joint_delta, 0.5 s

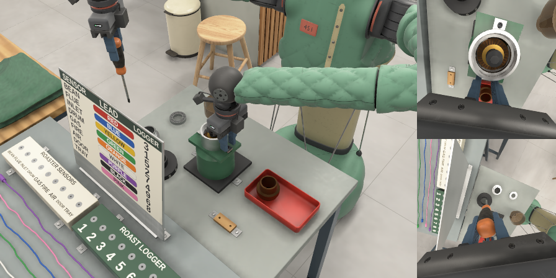R joints 118 49 -92 94 109 -107 -67, 768 -308 403, 1 1 -100, -91 -41 -1, 29. L joints 111 25 -106 108 -74 77 -21, 691 -34 146, 0 0 -100, -99 17 0, 22. Torso joints 513. Camera 1343 394 989, -55 -42 -72, -56 83 -5

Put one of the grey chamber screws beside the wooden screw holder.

R500500500499500500500495 L496500498501495498496495
